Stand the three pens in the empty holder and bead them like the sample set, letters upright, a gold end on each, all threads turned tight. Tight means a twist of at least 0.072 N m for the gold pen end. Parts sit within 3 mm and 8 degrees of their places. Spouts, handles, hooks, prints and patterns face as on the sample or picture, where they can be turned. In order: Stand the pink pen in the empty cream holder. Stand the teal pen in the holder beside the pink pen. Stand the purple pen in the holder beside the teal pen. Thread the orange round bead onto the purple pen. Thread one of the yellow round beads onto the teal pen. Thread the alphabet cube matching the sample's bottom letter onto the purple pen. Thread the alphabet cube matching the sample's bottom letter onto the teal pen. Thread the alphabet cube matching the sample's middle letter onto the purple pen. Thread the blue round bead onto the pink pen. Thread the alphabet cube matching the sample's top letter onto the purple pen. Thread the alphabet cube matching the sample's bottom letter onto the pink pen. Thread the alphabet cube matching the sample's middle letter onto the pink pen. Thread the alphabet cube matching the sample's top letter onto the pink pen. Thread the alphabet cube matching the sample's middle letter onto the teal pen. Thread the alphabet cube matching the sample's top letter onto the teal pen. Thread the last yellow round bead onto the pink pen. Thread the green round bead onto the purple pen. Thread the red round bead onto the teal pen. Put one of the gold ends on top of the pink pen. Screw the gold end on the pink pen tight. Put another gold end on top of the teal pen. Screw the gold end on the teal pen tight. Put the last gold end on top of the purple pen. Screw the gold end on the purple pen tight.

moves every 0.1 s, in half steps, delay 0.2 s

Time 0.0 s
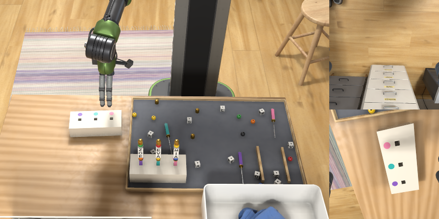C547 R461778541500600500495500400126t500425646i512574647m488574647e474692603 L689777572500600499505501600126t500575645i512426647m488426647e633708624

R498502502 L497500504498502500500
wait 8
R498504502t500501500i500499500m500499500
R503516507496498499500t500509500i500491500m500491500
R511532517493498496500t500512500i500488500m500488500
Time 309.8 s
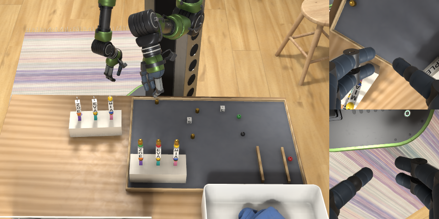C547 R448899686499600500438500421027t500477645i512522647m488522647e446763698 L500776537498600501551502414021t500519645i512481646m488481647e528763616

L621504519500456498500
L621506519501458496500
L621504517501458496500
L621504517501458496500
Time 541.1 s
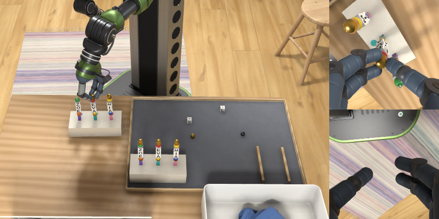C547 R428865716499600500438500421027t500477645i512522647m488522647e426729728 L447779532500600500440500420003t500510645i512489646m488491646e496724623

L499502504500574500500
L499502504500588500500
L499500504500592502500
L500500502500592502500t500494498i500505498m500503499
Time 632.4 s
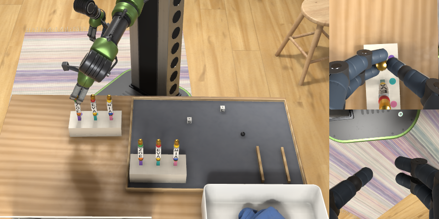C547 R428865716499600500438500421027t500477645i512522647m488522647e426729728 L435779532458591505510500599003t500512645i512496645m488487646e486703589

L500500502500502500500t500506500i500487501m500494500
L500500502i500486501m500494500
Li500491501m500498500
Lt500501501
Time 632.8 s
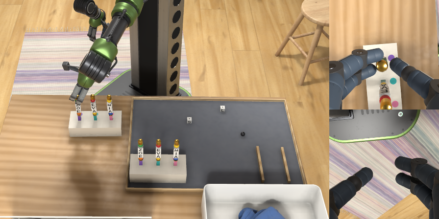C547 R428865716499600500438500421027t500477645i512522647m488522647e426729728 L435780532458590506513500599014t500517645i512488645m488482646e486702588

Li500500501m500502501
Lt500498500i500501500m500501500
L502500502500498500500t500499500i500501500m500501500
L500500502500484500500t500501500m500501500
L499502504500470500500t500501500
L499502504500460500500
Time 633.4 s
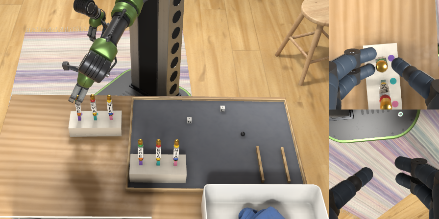C547 R428865716499600500438500421027t500477645i512522647m488522647e426729728 L435779532458590506513500599018t500518645i512482646m488482646e486702588

L499500506500456500500
L499500506498454500500
L499502506498456500500
L499502506500456500500
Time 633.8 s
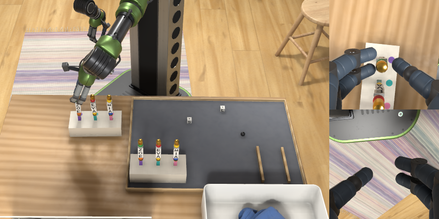C547 R428865716499600500438500421027t500477645i512522647m488522647e426729729 L435779532458591496491500600019t500519645i512482646m488482647e489709596

L499500506500456500500
L499500506500456502500
L497500505500456502500
L497502504500456502500
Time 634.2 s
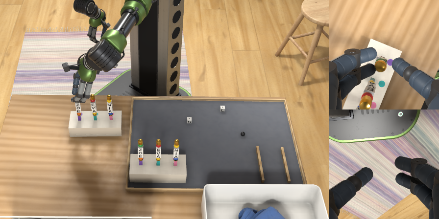C547 R428865716499600500438500421027t500477645i512522647m488522647e426729728 L434780533461591485463500593019t500519645i512482646m488482647e492716605

L497502504500456500500
L497500504500456500500
L497500504498456500500
L497502504498456500500
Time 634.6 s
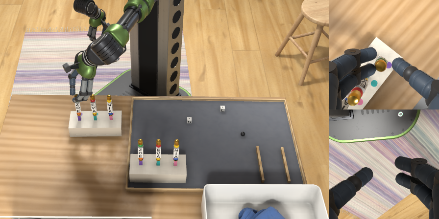C547 R428865716499600500438500421027t500477645i512522647m488522647e426729728 L434780533467591475439500579019t500519645i512482646m488482647e495720613

L497502504498458500500
L499500504500472502500
hold
hold
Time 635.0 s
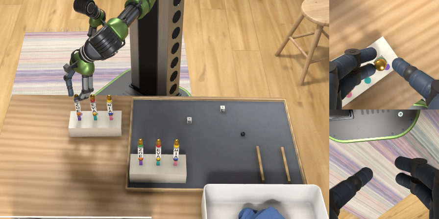C547 R428865716499600500438500421027t500477645i512522647m488522647e426729728 L434780533475591466420500560019t500519645i512482646m488482647e496723620

hold
hold
hold
L504502501
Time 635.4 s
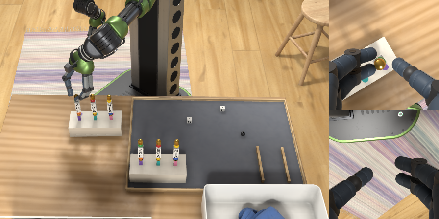C547 R428865716499600500438500421027t500477645i512522647m488522647e426729728 L434779533477591465416500555019t500519645i512482646m488482647e497724622

L506502501t500496500i500503500m500504500
L506502501500500498500t500495500i500504500m500505500
Lm500505500
L500500500t500495500i500504500m500505500
Lt500495500i500504500m500505500
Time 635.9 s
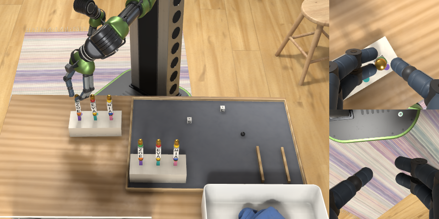C547 R428865716499600500438500421027t500477645i512522647m488522647e426729728 L434780533477591465416500555014t500516645i512484646m488485647e497724622

Lt500495500i500504500m500505500
Lt500501500i500504501m500500499
Lt500495498i500502499m500505498
Lt500487494i500508496m500511495
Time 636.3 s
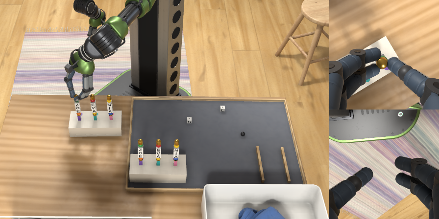C547 R428865716499600500438500421027t500477645i512522647m488522647e426729728 L434780533477591465416500555007t500512646i512488647m488488648e497724622

Lt500480490i500512494m500516494
Lt500485493i500510496m500513495
hold
Li500509496
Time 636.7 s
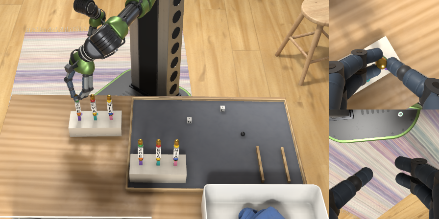C547 R428865716499600500438500421027t500477645i512522647m488522647e426729728 L434780533478591465416500555004t500510645i512490646m488489647e497724622

hold
L502500502500502502500
L502500500500514502500
L502500500500528500500
L500500498500538500500
L500500498500542500500
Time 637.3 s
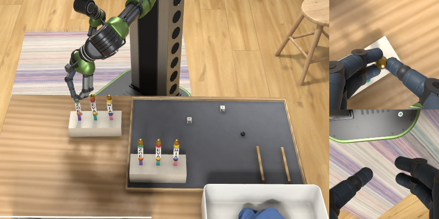C547 R428865716499600500438500421027t500477645i512522647m488522647e426729728 L434780533475591466419500559004t500510645i512490646m488489647e497724621

L500500498500544502500
L502500500500544500500t500486493i500510495m500514494
L502500500500544500500t500484492i500512495m500515494
L502500498500542500500t500482491i500513494m500516493
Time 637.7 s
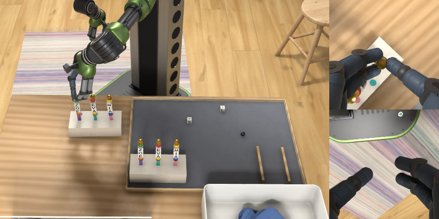C547 R428865716499600500438500421027t500477645i512522647m488522647e426729728 L434780533467591473437500578004t500510645i512490646m488489647e495721615

L502500498500542500500t500481490i500513494m500517493
L502500498502542500500
L500500498500544500500
L500500498500544502500
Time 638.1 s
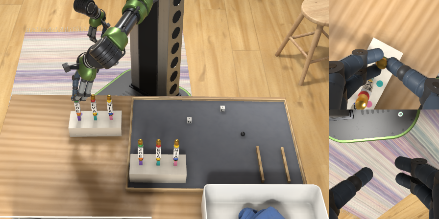C547 R428865716499600500438500421027t500477645i512522647m488522647e426729728 L435780533462591483460501592003t500510645i512491646m488490646e493717607

L500500498500544502500
L500500498500544500500
L498502498500544500500
L498502498502542500500
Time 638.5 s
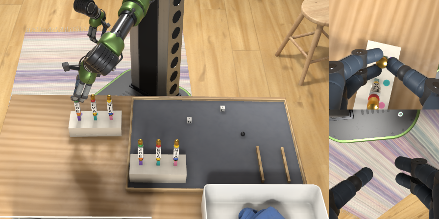C547 R428865716499600500438500421027t500477645i512522647m488522647e426729728 L435779532459591494486500599003t500511645i512490646m488490646e490712599

L498502500502528500500i500515493m500515493
L500502502500514500500
L499502504i500517492m500510496
hold
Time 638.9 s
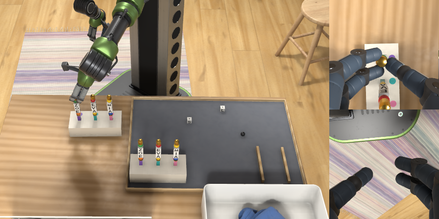C547 R428865716499600500438500421027t500477645i512522647m488522647e426729728 L435779532459591503508500600002t500510644i512489646m488494645e486704590

hold
hold
L500502502500504502500t500486493i500513494m500507497
L500502500502508502500t500495498i500505498m500503499
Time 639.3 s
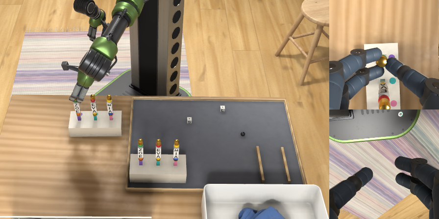C547 R428865716499600500438500421027t500477645i512522647m488522647e426729728 L435779532459591503509500600002t500510644i512489646m488494645e486704590

L502502500502512500500t500501500i500499500m500499500
L500502502500512500500t500502500i500498500m500498500
L500502502t500503500i500497500m500496501
Lt500504500i500497500m500495501
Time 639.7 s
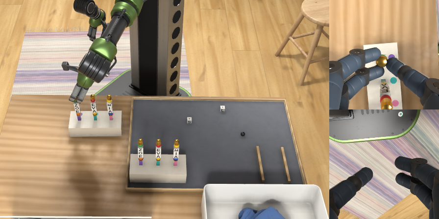C547 R428865716499600500438500421027t500477645i512522647m488522647e426729728 L435779532459591506514500599004t500511645i512487647m488493645e485702588

Lt500506500i500495499m500490501
L502500502m500490501
Li500498500m500494501
Lt500502501m500497501
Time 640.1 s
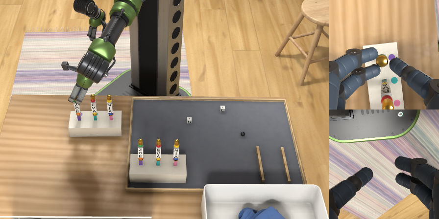C547 R428865716499600500438500421027t500477645i512522647m488522647e426729729 L435780532459591507516500599015t500516645i512483646m488487646e485701587

hold
Li500499500
Li500501500
L500500502500498500500
L500500502500484500500t500499500
L499502504500470500500
L501502504500460500500
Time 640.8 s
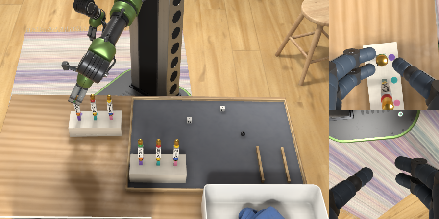C547 R428865716499600500438500421027t500477645i512522647m488522647e426729729 L435779532459591506516500599020t500519646i512482646m488482647e485701587

L501500504500458500500
L499500504500458500500
L499500506500458502500
L497502505500458502500
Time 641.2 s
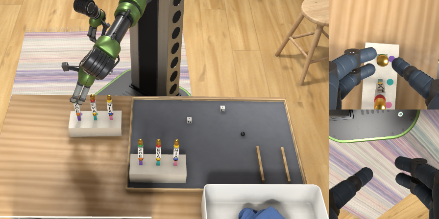C547 R428865716499600500438500421027t500477645i512522647m488522647e426729729 L435780532459591498494500600019t500518646i512482646m488482647e488708594

L499502506500456502500
L499500504500456500500
L499500506500458500500
L497500505500458500500
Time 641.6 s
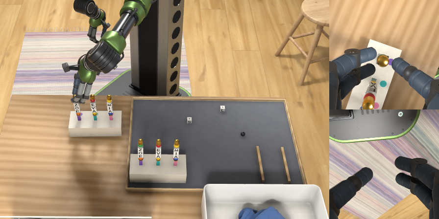C547 R428865716499600500438500421027t500477645i512522647m488522647e426729728 L434779532460591487468500595019t500518646i512482646m488482647e492715603

L497502504500458500500
L497502504500456502500
L497502504498458502500
L499502504498458500500
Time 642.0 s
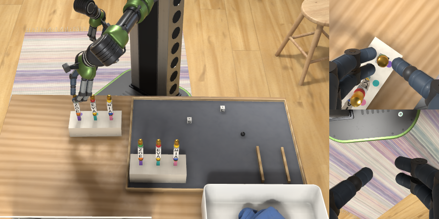C547 R428865716499600500438500421027t500477645i512522647m488522647e426729728 L434779533466591477444500583019t500518646i512482646m488482647e494719611

L497500504498458500500
L498500502500456500500
L497500504500460502500
L500500502500472502500
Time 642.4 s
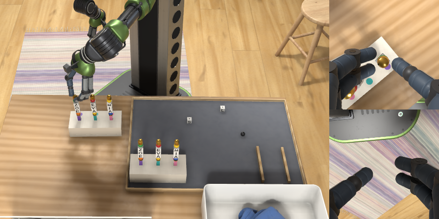C547 R428865716499600500438500421027t500477645i512522647m488522647e426729728 L434780533473591468424500565019t500518646i512482646m488482647e496723618

hold
hold
hold
hold
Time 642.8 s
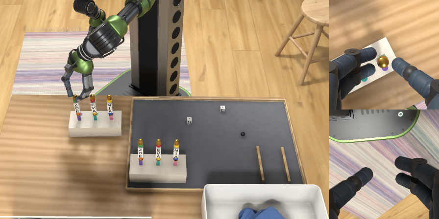C547 R428865716499600500438500421027t500477645i512522647m488522647e426729728 L434779533479591464413499549019t500518646i512482646m488482647e497724623

hold
L498502502
L496502501498502498500t500495500i500504500m500504500
L496502501m500505500
Lt500494500i500505500m500505500
Lt500494500i500505500m500505500
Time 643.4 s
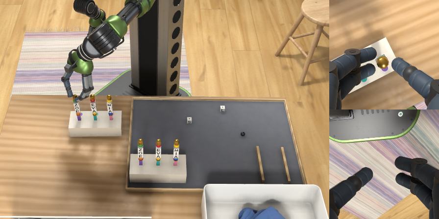C547 R428865716499600500438500421027t500477645i512522647m488522647e426729728 L433780533479591464413500549018t500518646i512483646m488483647e497724623

Lt500494500i500505500m500505500
Lt500499500i500505500m500501500
Lt500495497i500503498m500504498
Lt500487493i500509496m500510495
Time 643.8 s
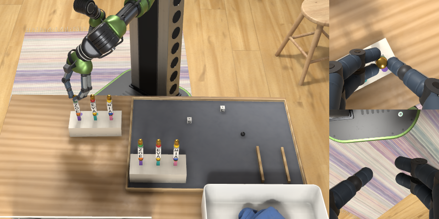C547 R428865716499600500438500421027t500477645i512522647m488522647e426729728 L433780533480591463413501549007t500512646i512488647m488487647e496724622

Lt500479489i500514493m500516493
Lt500480489i500515493m500516493
hold
Lm500517492
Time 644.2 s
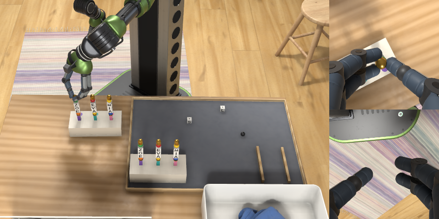C547 R428865716499600500438500421027t500477645i512522647m488522647e426729728 L433780533480591463413501549004t500510645i512489646m488488646e496724622

hold
Lt500482491
L500500502500502502500
L502500502500514502500
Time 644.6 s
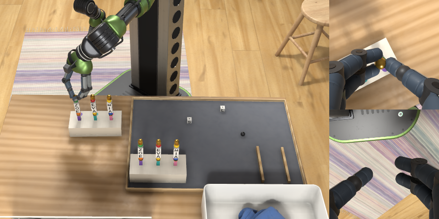C547 R428865716499600500438500421027t500477645i512522647m488522647e426729728 L433780533480591463413501549003t500509644i512490646m488488647e496724622

L506500501500528502500
L506500501500536500500
L506500499500540500500
L504500501500540500500
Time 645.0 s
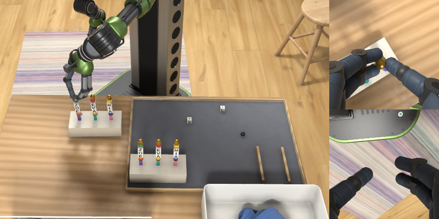C547 R428865716499600500438500421027t500477645i512522647m488522647e426729728 L433780533476591465419501558003t500509644i512490646m488488646e496724621

L504500499502542502500
L504500499502542502500
L502500498500542500500
L502500498500540500500
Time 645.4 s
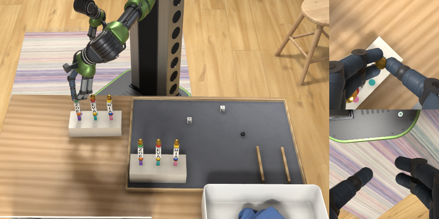C547 R428865716499600500438500421027t500477645i512522647m488522647e426729728 L434780533468591473436500577003t500509645i512490646m488489646e495721615

L500500498500540500500
L500500498500542500500
L500500498500542500500
L500500498500542500500
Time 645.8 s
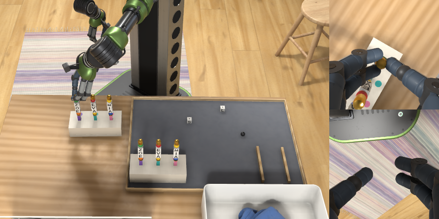C547 R428865716499600500438500421027t500477645i512522647m488522647e426729728 L434780533463591482457500590003t500510645i512490646m488489645e493718608

L500500498500542502500m500515494
L500500498500542502500
L500500500500542500500
L498500500500542500500i500515493m500513495
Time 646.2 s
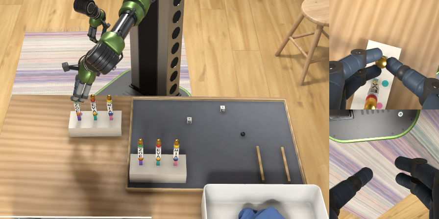C547 R428865716499600500438500421027t500477645i512522647m488522647e426729728 L435780533459591492482501598003t500510645i512489646m488490645e491713600

L500502500502540500500
L500502500502528500500
L500502502
Lt500481490i500516493m500510497
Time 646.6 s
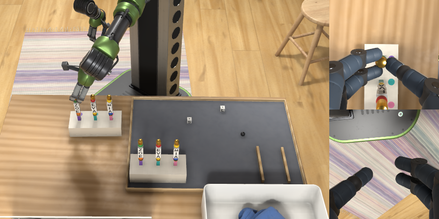C547 R428865716499600500438500421027t500477645i512522647m488522647e426729728 L435779532458591502506500600002t500510645i512489646m488492645e487706592

hold
hold
L500504502500504500500t500486493i500513494m500508497
L500504502500508500500t500495498i500505498m500503499
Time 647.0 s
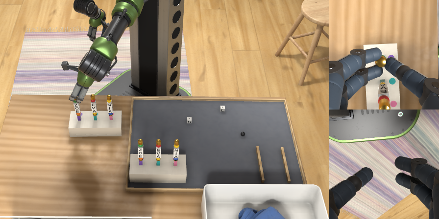C547 R428865716499600500438500421027t500477645i512522647m488522647e426729728 L435779532458591504510500600002t500509644i512488646m488492645e486703589

L500504502500510500500t500501500i500499500m500499500
L500504502500510500500t500502500i500498500m500498500
L500502502500508500500t500503500i500497500m500496500
L502502502t500504500i500497500m500494501
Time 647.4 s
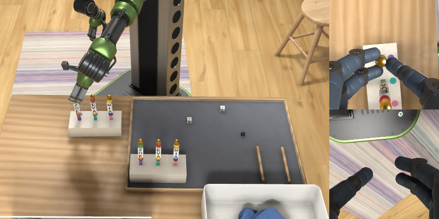C547 R428865716499600500438500421027t500477645i512522647m488522647e426729728 L435779532459591506514500599004t500511645i512486647m488492645e485702588

Lt500507500i500495499m500491501
Li500497499m500493501
Li500499500
L500500500500498500500t500501501m500499501
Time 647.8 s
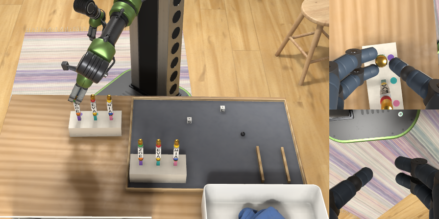C547 R428865716499600500438500421027t500477645i512522647m488522647e426729729 L435780533459591507517500599015t500516645i512482646m488485646e485701587

L500500502500484500500
L500500502500468500500
L501502506500458500500
L501500506498456500500
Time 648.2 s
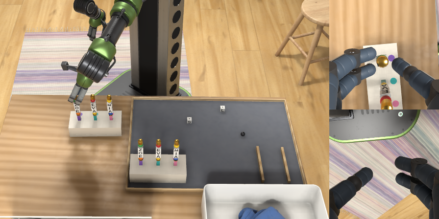C547 R428865716499600500438500421027t500477645i512522647m488522647e426729729 L435780532459591505511500599019t500518646i512482647m488483647e485701588

L501500506498456502500
L499500504500456502500
L497502504500454502500
L497502504500454500500
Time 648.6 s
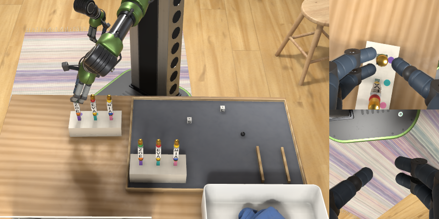C547 R428865716499600500438500421027t500477645i512522647m488522647e426729729 L435779533459591493484500599019t500518646i512482647m488483647e490711597

L497502504500454500500
L499500504500456502500
L499500504500456502500
L499500504498456500500
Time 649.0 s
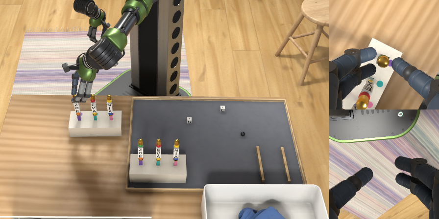C547 R428865716499600500438500421027t500477645i512522647m488522647e426729728 L434780533463591482456500590019t500518646i512482647m488483647e493717606

L497500504498454500500
L497502504500454500500
L497502504500456502500
L498500502500456502500
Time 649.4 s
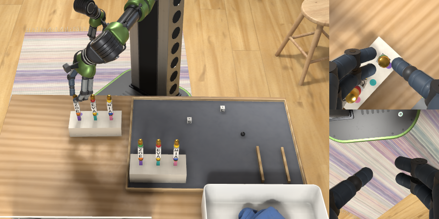C547 R428865716499600500438500421027t500477645i512522647m488522647e426729728 L434779533470591472433500574019t500518646i512482647m488483647e495721614

L500500502498456502500
L498500502498456500500
L497502504498456500500
L498500502500454500500
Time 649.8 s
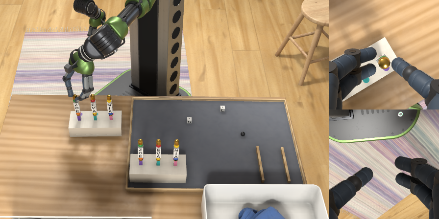C547 R428865716499600500438500421027t500477645i512522647m488522647e426729728 L434779533478591464415500552019t500518646i512482647m488483647e496724621

L498502502500454502500
L498500502498456502500
L498502502498456500500
L498500502498458500500
